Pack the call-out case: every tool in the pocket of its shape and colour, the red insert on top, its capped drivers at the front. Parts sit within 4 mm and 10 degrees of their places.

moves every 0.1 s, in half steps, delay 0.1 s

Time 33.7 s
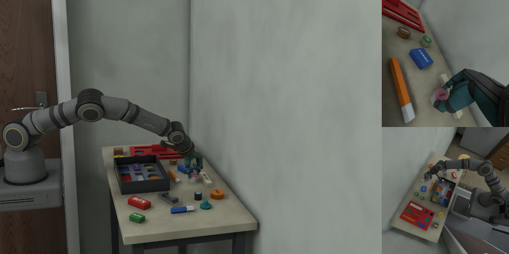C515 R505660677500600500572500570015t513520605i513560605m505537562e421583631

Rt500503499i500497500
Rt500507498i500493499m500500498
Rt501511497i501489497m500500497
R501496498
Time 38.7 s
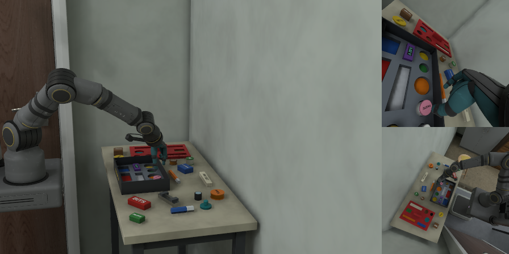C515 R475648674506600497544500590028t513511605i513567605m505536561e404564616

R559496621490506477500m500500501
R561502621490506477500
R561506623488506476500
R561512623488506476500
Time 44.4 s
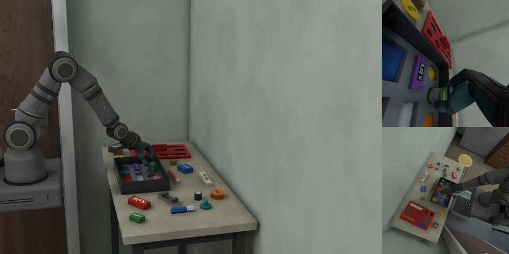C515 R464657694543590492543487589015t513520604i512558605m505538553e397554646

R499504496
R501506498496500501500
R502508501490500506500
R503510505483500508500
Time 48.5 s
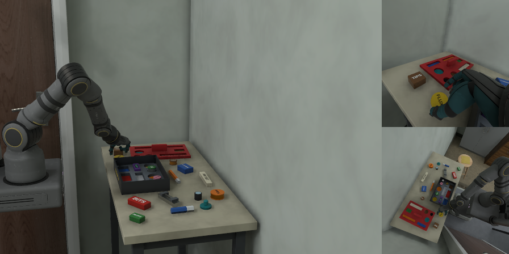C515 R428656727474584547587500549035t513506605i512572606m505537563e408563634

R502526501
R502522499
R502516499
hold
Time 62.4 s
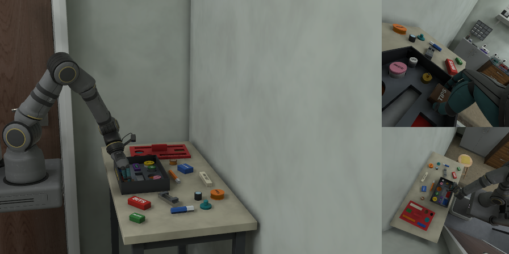C515 R447660657522597503526498403023t513515604i512563605m505538553e398555640

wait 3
R501500498
hold
R499502498
hold
R500500500
hold
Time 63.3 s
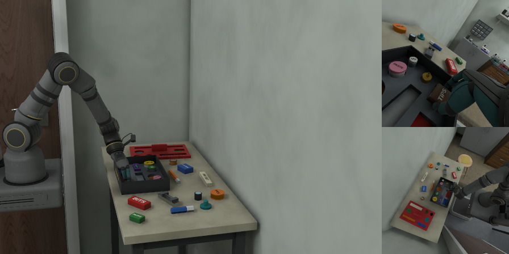C515 R447660657522598504526498403022t513515604i512563605m505538553e398555640

hold
Rt500506499i501494499
R501502498t501500500i500499500
Rt500499500i500501500
R501500498t500498500i500502500
R500496500t500498500i500502500
R500490500t500497500i500503500
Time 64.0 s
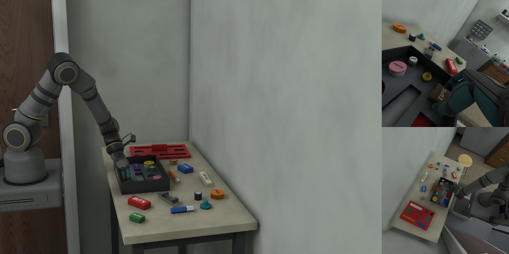C515 R447660657522598504526498403025t513513604i512565605m505538553e398555640

R500474500t500497500i500503500
R505454497m500499502
R529442493500496500500m500500505
R559444489501490496500m500500506
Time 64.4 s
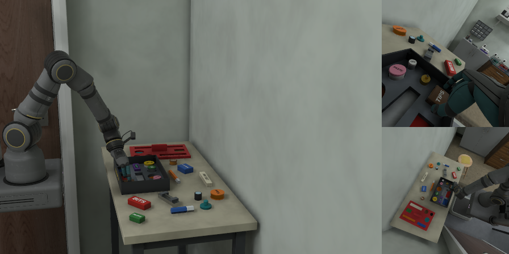C515 R447657657522598504526498403029t513510604i512568605m505538553e395553640

R594458479502482494500m500500505
R619474473504478493500m500500505
R632488470504474491500m500499504
R638496470504474491500t499500500
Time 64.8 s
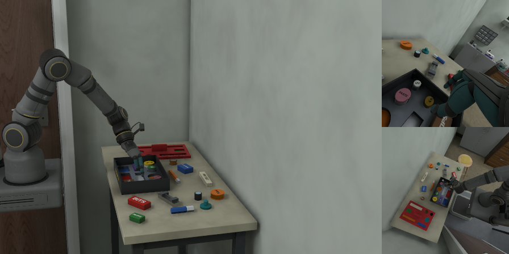C515 R461648655524597506534498406030t513510604i512568605m505537559e393552637

R638500470505474489500
R641502469507474489500
R639506468507472489500
R639508468507472489500
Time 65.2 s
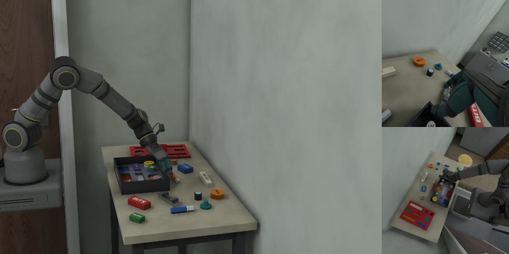C515 R485648650527595513548499412029t512510604i512568605m505536562e402559633

R639512468507474489500
R638514470509474490500
R625520473508476492500
R606524476506480493500
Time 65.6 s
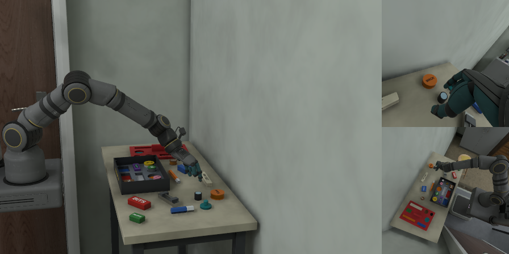C515 R509650645529593522561500421029t512510604i512568605m505536562e413570628

R575528482504486493500
R550528490503490495500
R526520496
R511510499
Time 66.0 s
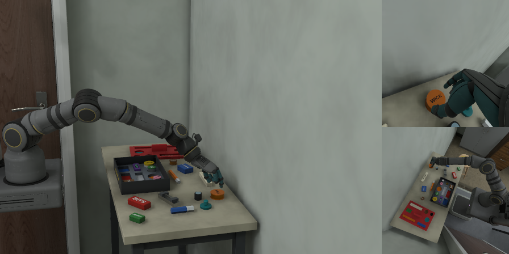C515 R524653641529592527569500427029t512510604i512568605m505536562e420583626

hold
hold
Rt500498500i500503500
Rt500493500i500508500
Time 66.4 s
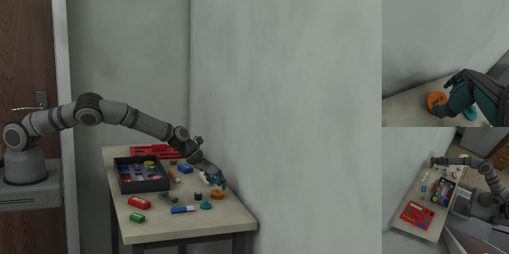C515 R526655641529591528570500428030t512510604i512568605m505536562e421585625

hold
hold
hold
hold
R500502500
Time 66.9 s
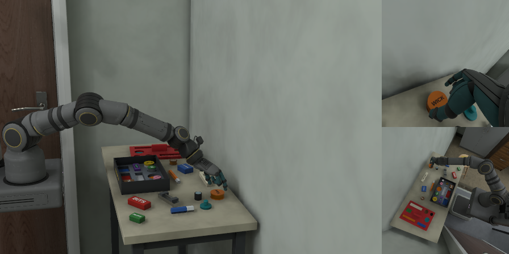C515 R526655641529591528570500428040t512503604i512576605m505536562e421585626

R500510500
R500522500
R500530500
R500532500
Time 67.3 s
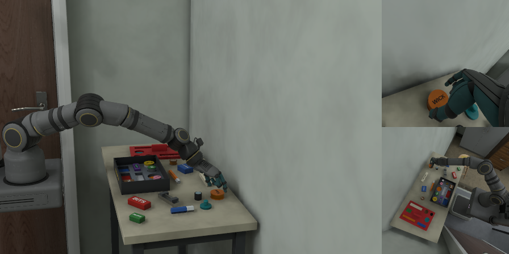C515 R526658641529591528570500428040t512503604i512576605m505536562e422586626

R500526500
R500518500
R500510500
hold
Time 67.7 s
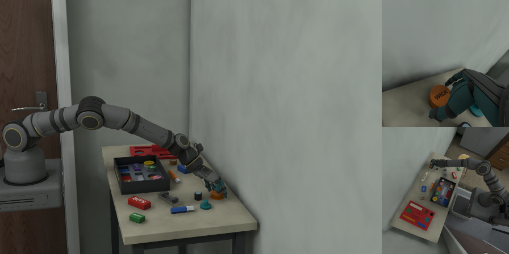C515 R526662641529591528570500428040t512503604i512576605m505536562e423588626

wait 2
Rt501504500i501497500
Rt501507500i501495500
Rt500506500i500495500
Rt500505500i500495500
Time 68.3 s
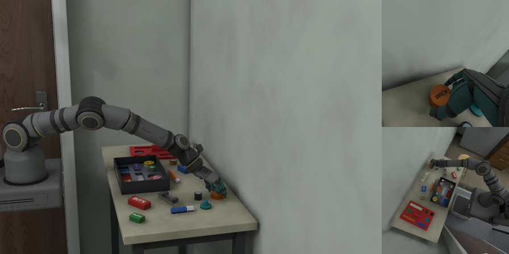C515 R526663641529591528570500428034t513507604i513572605m505536562e423589626

Rt500504500i500495500
Rt500504500i500495500
Rt500504500i500495500
Rt500502500i500497500
Rt501507500i501493500m500500498
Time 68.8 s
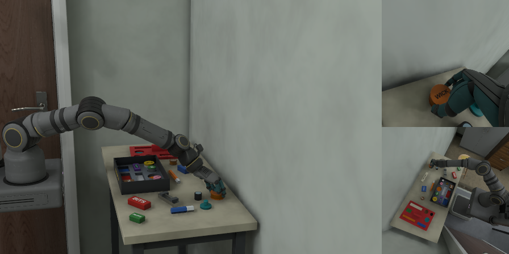C515 R526663641529591528570500428028t513511604i513568605m505536562e423589626

Rt501511499i501490499m500500497
R498496499
R491480504t501512498i501488498m500500497
R480462511m500500497
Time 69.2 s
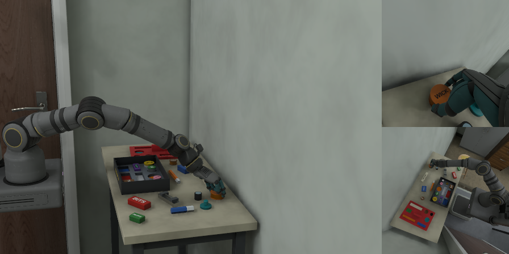C515 R526662641529591528570500428027t513512604i513566605m505536559e423589626

R460448527499500498500
R437446543t500511499m500500497
R414450558497500497500e453412513
R400456567497500497500
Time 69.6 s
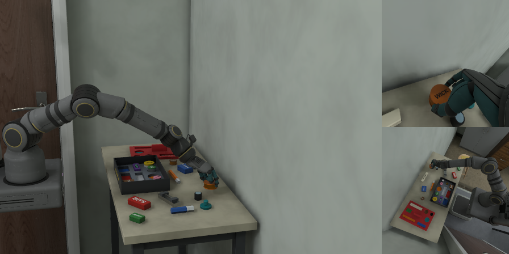C515 R518654646531591528570498428027t513512604i513566605m505537556e419579627

R392464571497500497500t501512499m500500498
R390470572497500497500
R388476572496500499500
R388478572496500499500
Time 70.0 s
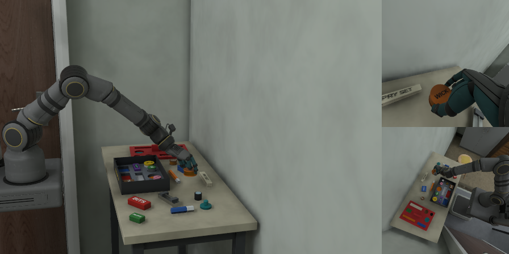C515 R499648659533591526570495428027t513512605i513566605m505537554e409564631

R387482576496500499500m500501499
R389486576496500499500
R389494576497500497500
R395504570497500497500
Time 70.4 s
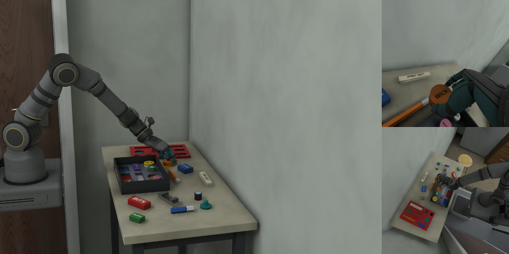C515 R480644672535591524570492429027t513512605i513566605m505537553e399556637

R425534549
R462562525
R490570508
R499556502499500502500
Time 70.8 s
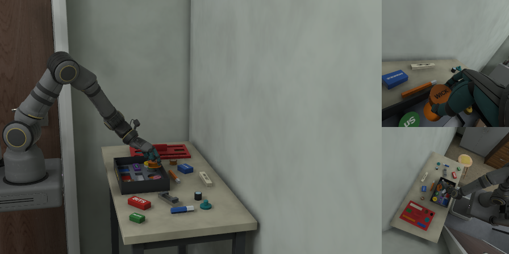C515 R468651680536591523569490429027t513512605i513566605m505537553e398555642

R500532500
hold
R501502498
hold
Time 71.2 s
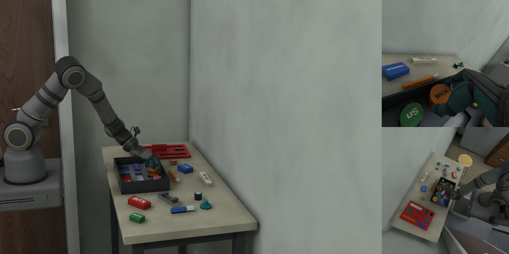C515 R468657680535591522569491429027t513512605i513566605m505538553e403559644

hold
R501506498502500499500
R501512498
R501512498502498499500
R500508500
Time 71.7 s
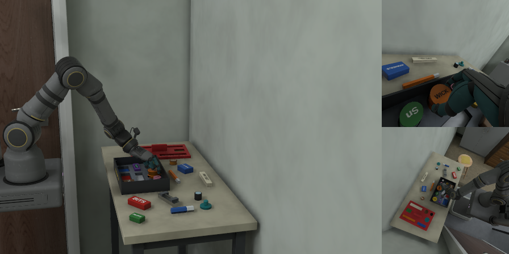C515 R468658680536590523569491429027t513512605i513566605m505537553e404559644

R498504501
R498504501502500501500
R499506502503500503500
R501508498505500505500e505506489
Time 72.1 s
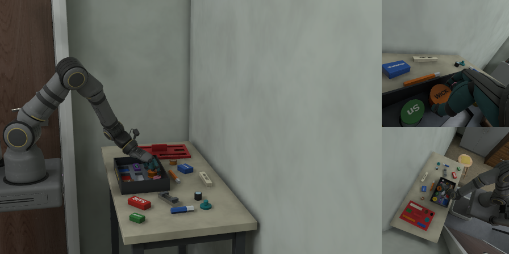C515 R468659680536590524570491429027t513512605i513566605m505538553e404560644

R503508497508500508500
R503506495512500511500
hold
R503500497
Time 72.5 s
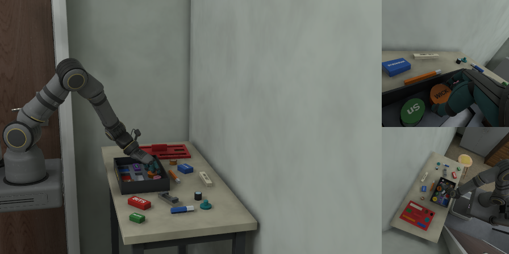C515 R468660680531591529570499429027t513512605i513566605m505538553e405560641

hold
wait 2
R501502498t500509499i500492499
Rt500503500i500497500
Rt500499500i500501500
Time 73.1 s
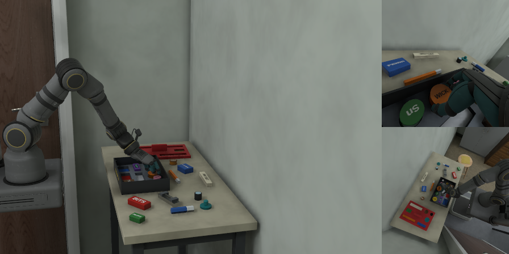C515 R468661680530591530570500429027t513512605i513566605m505538553e405560641

R500498500t500498500
R500496500t500498500i501501500
R500492500t500497500i501502500
R500474500t500495500i500506500m500500501
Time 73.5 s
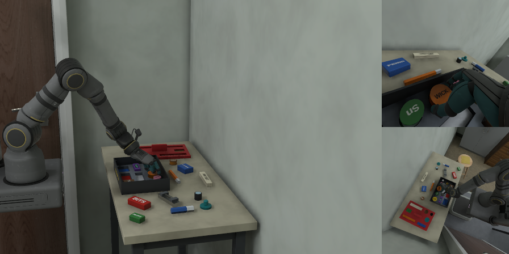C515 R468660680530591530570500429031t513510605i513568605m505538553e404560641

R501454496t500491500i500510500m500499505
R508438477497502505500i499508500m500500505
R519436451491506510500t500495500m500500505
R532450417485508517500i500501500m500500505
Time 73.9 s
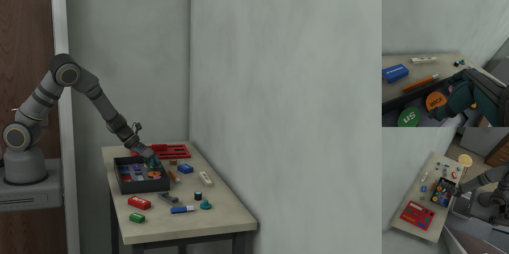C515 R468653678529591528570500428043t513502605i513577605m505537557e400556640

R540468395480510520500
R547484378479510524500m500500503
R548494374477510525500
R548502372478510527500
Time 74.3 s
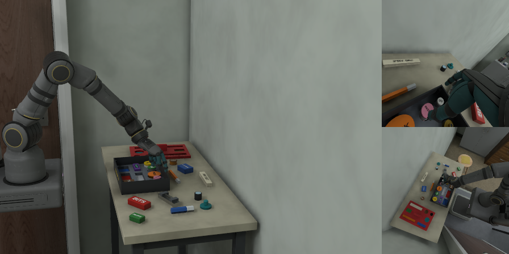C515 R475647659519597517565500424044t513500605i513578605m505537562e396554635

R545510377479510525500
R542520389482510522500
R535528408483508518500
R522536440489504512500
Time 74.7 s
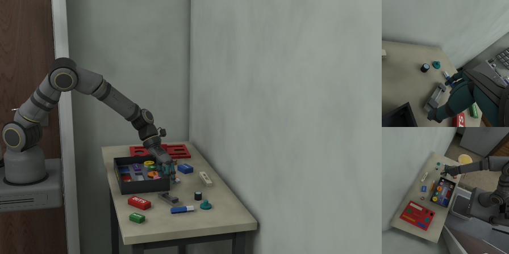C515 R481649640506600505561500421044t513500605i513578605m505537562e401558629

R512536470494502507500
R504526493
hold
hold
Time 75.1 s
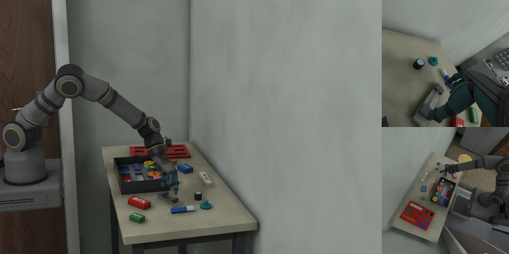C515 R484655632500600500559500420044t513500605i513578605m505537562e406563627

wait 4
R500498500
hold
hold
hold
Rt500494500i500506500
Rt500491499i500509499
hold
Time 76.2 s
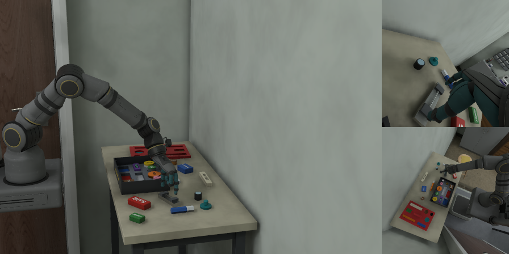C515 R484655632500600500559500420049t513497605i513581605m505537562e407563628

hold
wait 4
R500504500
R500514500e508508494
R500524500
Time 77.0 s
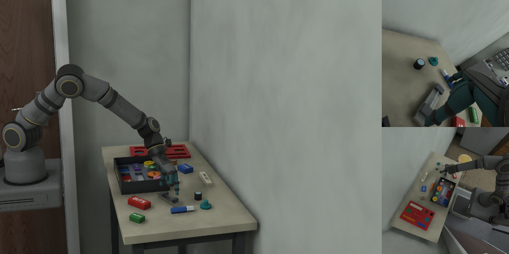C515 R484655632500600500559500420057t513492604i513587604m505537562e407563628

R501528498
R500526500
R500520500
R500514500
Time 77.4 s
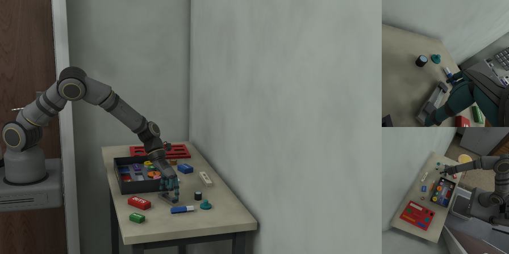C515 R484659632500600500559500420057t513492604i513587604m505537562e409565627

hold
hold
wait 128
Rt500506501i500494501
Rt500508501i500492501
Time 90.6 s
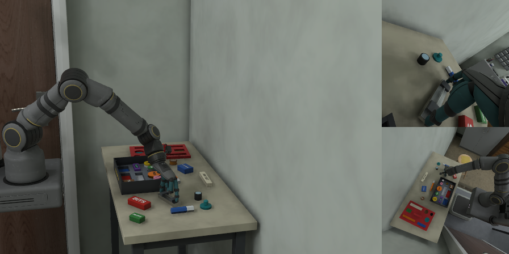C515 R484661633500600500559500420057t513492604i513587604m505537562e409566627

Ri500492501
Rt500501500i500498500
Rt500505501i500495501
Rt500510502i500490502m500500497
R500494500t500513502i500488502
R500476500
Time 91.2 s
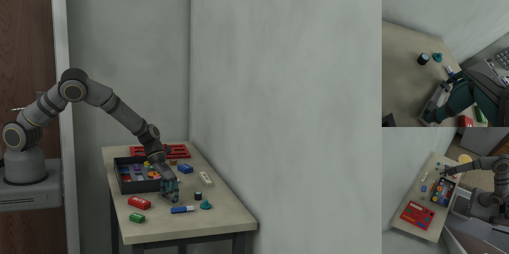C515 R484661633500600500559500420050t513497605i513581605m505537561e410566627

R498452501i500488501m500500497
R487424517498504501500
R474408543496510501500m500500497
R454414575493518504500
